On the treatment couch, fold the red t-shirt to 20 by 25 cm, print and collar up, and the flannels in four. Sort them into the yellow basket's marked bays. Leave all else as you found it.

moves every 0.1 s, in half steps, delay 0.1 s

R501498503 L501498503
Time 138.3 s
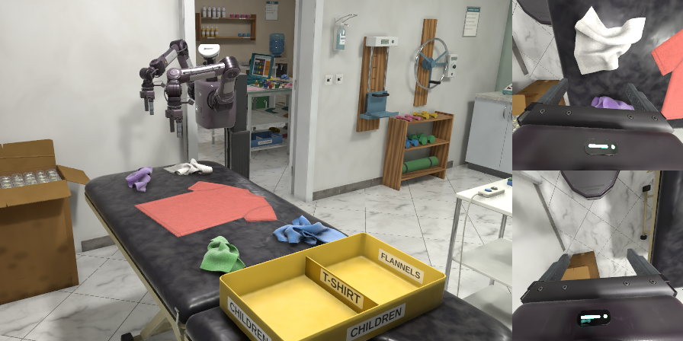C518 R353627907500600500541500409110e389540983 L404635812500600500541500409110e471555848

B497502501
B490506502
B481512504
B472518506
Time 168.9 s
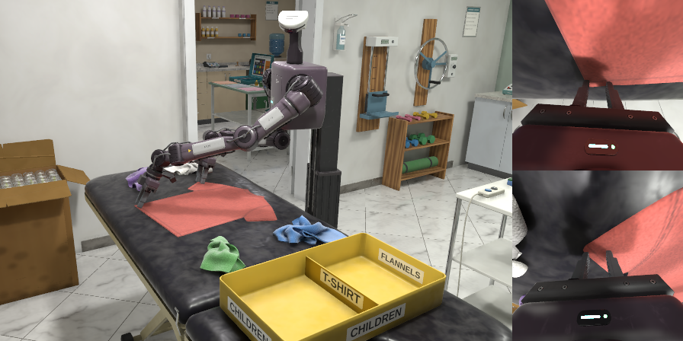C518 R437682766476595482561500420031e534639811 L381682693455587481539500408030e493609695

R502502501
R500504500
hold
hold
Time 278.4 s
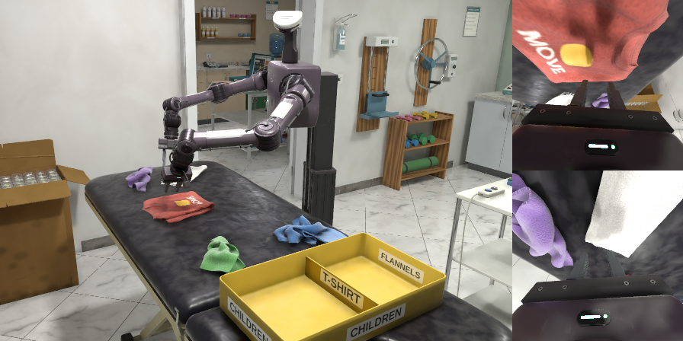C518 R401664766495594465599510513035e457588845 L417664689467581548411491455035e511596654

B500500513
hold
hold
hold
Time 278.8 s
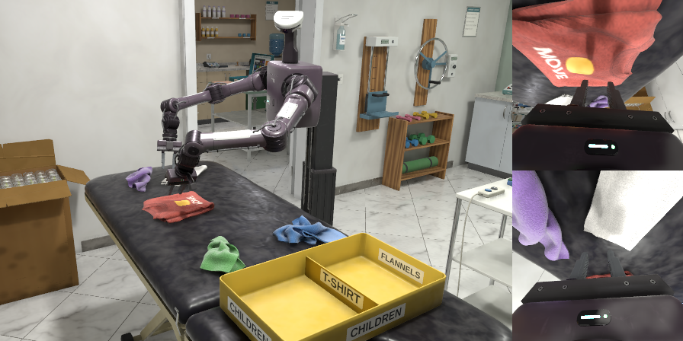C518 R401664761496594465598510517035e453588840 L420664685466581547413491452035e518596652

hold
hold
hold
Re503518488
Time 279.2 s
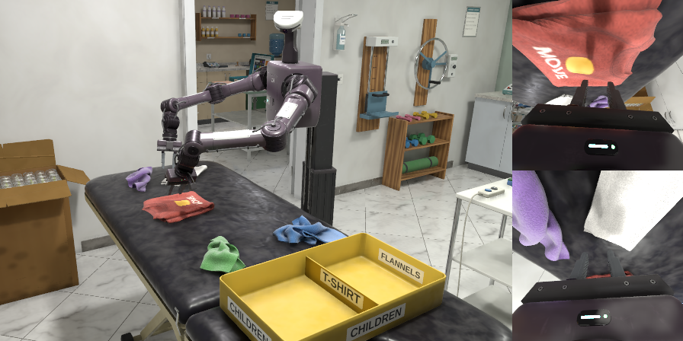C518 R401664761496594465598510516035e453588840 L420664684466581547413491452035e518596652

Re508532486
Re510536482
Re511534481
Re511532481
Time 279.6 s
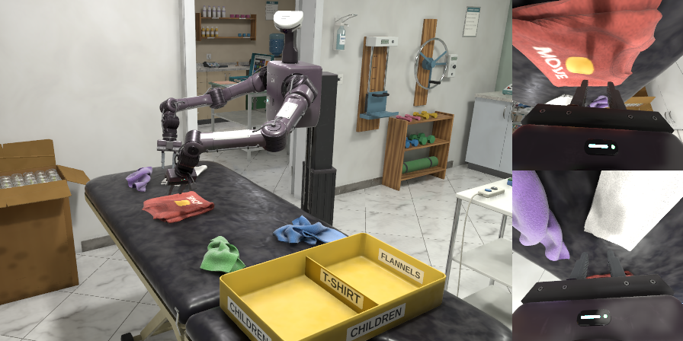C518 R401664761496594465598510517035e455593839 L420664685466581547413491452035e518596652

Re511530481
Re510530476
R502498501500504500500
R504498502499512502500
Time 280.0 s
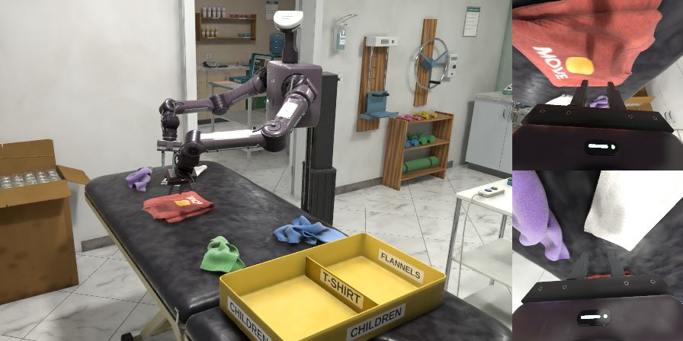C518 R402664761496594465598510516035e458601836 L420664684466581547413491452035e518596652

R504498500497522501500e504500515
R507500499497530501500
R507498499497534503500 L503498503
R507500499497534503500
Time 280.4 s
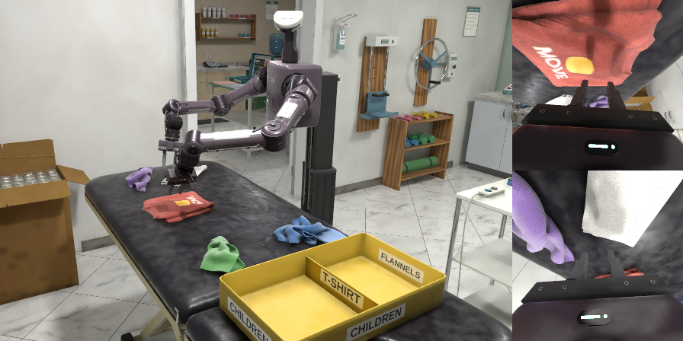C518 R402664761489593465599511498035e460602839 L420664685466581547413491452035e518596652

R505500498497534501500
R505500498497536501500
R507500499497536503500
R506498501497534503500
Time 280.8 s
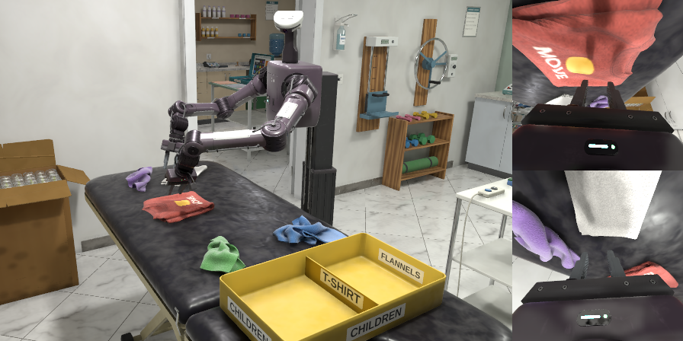C518 R403664760479592468595512471035e463606841 L420664685466581547413491452035e518596653

R507498499497534501500
R507500499497534501500
R507502499497534503500
R506498501497534503500
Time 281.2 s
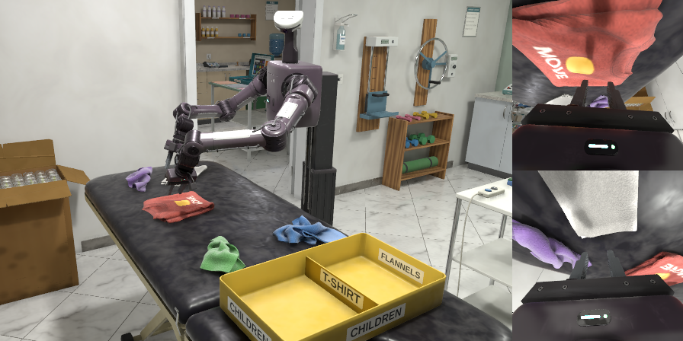C518 R404664760469591472584512447035e466610842 L420664685466581547413491452035e517596652

R508498501497534501500e501508492
R506498501497534501500
R507500499497534503500
R509500499497534503500
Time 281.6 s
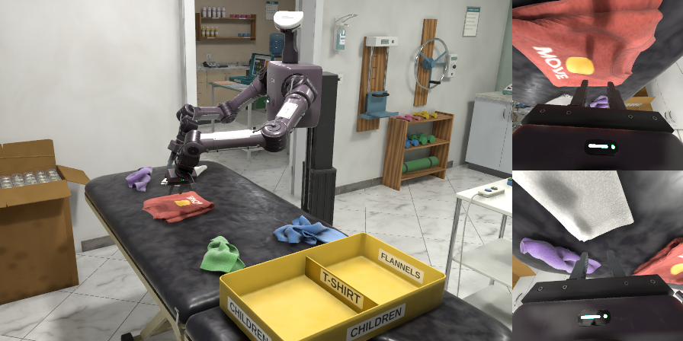C518 R405664759462590480567512426035e467612841 L420664685466581547413491452035e518596652

R508500501497536501500e514522473
R508498501497536501500
R510502502497534501500
R508500501497534503500
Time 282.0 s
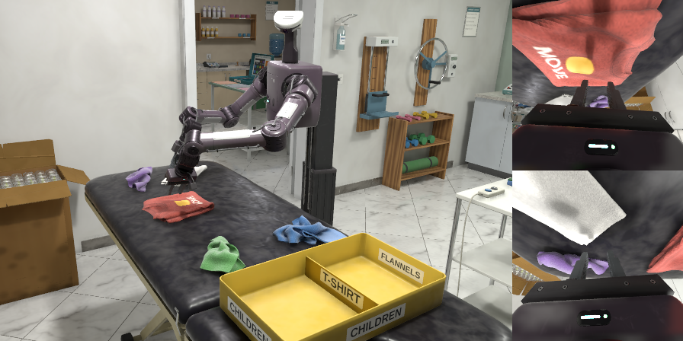C518 R407665759456589489544510411035e470617836 L420664685466581547413491452035e517596652

R508500501497534503500
R508500501497534501500
R510500502497534501500
R510498502497534501500
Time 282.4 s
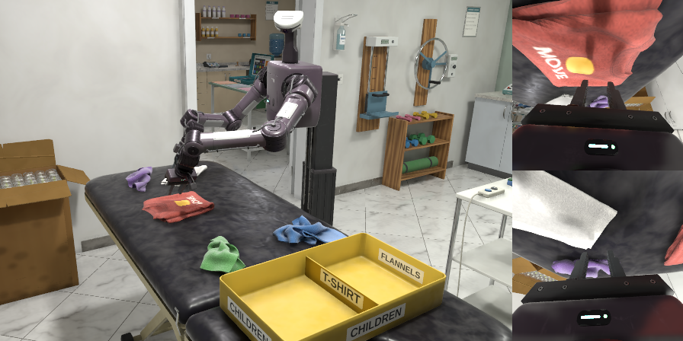C518 R408665759453589499519509402035e473621830 L420664685466581547413491452035e517596653

R512500503499536502500
R511498500498536504500e523520466
R510498502497532503500e519514476
R509498504497530501500e509506478
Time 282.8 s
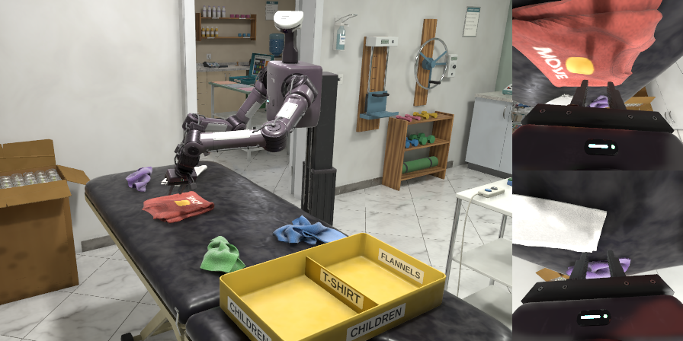C518 R410666759453588510492507401035e479626821 L420664684466581547413491452035e517596653

R508498501497526501500
R508500501499520502500
R506498502499512502500
hold
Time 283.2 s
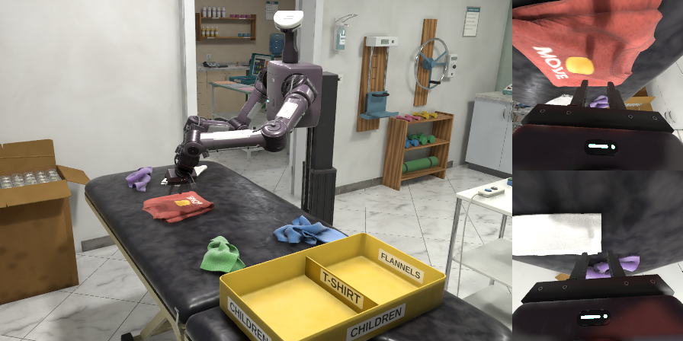C518 R412666759455588517475506403035e482627818 L420664684466581547413491452035e517596653

hold
R501498503
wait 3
R501498503
hold
R500498504
hold
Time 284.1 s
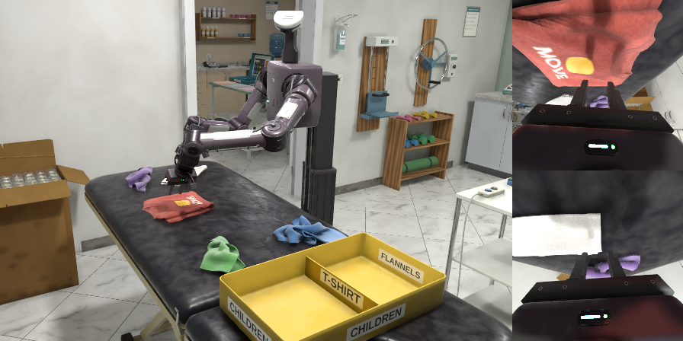C518 R411666759455588517474505404035e482627817 L420664685466581547413491452035e517596653

hold
R492516509501502494500
R483532514501502487500
R481540514503500488500
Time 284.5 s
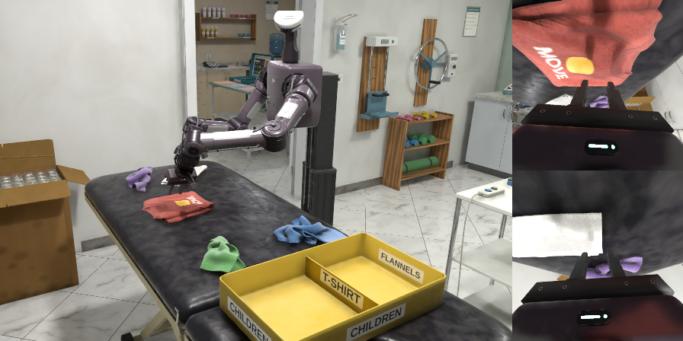C518 R410668760458589518473507404035e481627817 L420664685466581547413491452035e517596653

R489542510501500492500
R497542507
R500540504
R503524503
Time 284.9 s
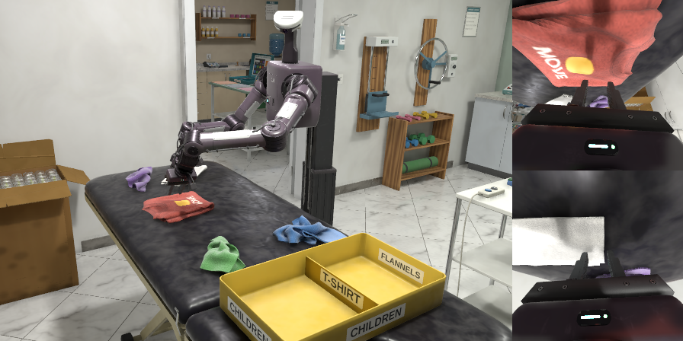C518 R407678761463591519473509404035e477624819 L420664685466581547413491452035e517596653

hold
R502498501
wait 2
R502500501
R502502501
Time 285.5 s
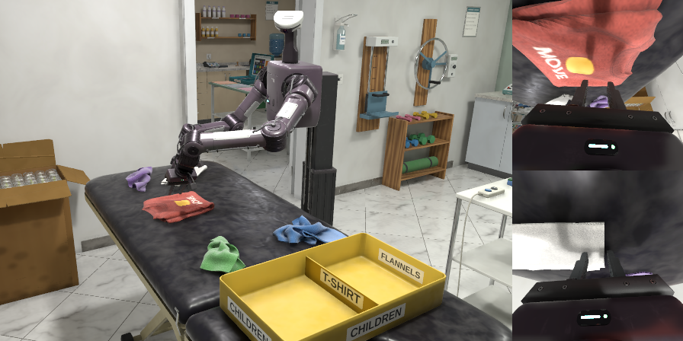C518 R407680761463591519474509404035e476623820 L420664684466581547413491452035e517596653

hold
R503500503
R503502503
hold
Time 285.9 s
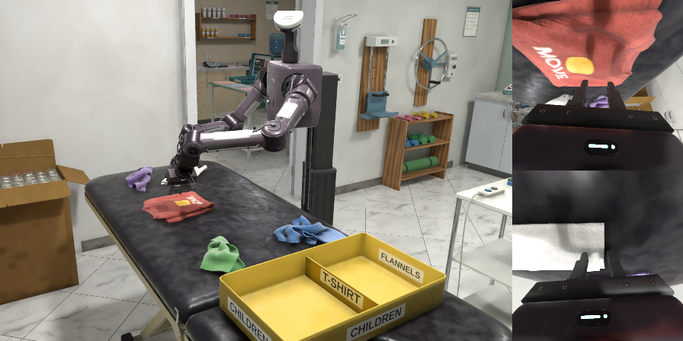C518 R407681761463591519474509404035e475623820 L420664685466581547413491452035e517596653

R501502503
hold
R501502503
R501504503
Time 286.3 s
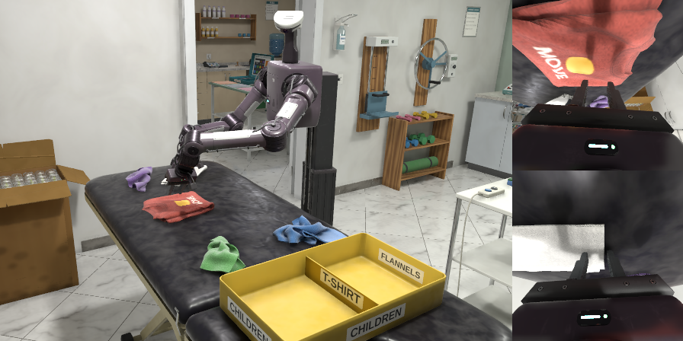C518 R407681761463591519474509404035e475623820 L420664685466581547413491452035e517596653

hold
L501498503
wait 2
R503502503500500500494
hold
R501504503
hold
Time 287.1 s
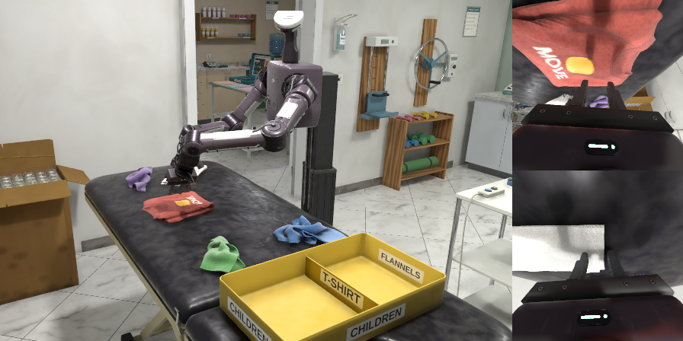C518 R407681761463591519473509404035e475623820 L420664685466581547413491452035e517596653

R503504503
hold
R504504502498500499494
R505504504
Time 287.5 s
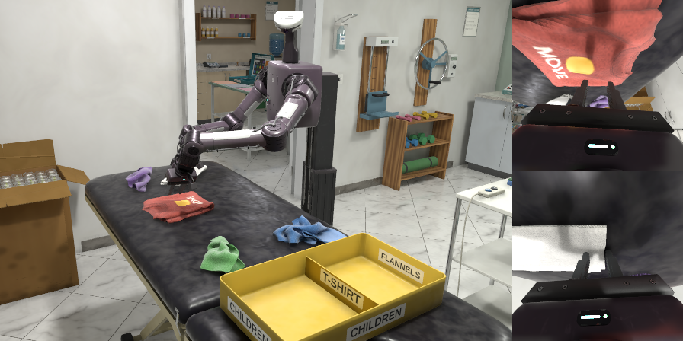C518 R407681761462591519473509404030e475623820 L420664685466581547413491452035e517596653

R506506507498500499493
R505506509
R505506509500500500492
R504506511
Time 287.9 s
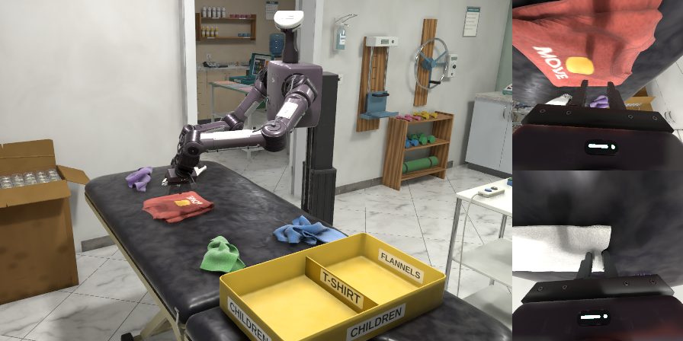C518 R407681762463591519473509404019e475623821 L420664685466581547413491452035e517596653

R504506511498500499495
R504506511
R504506511
R504504511
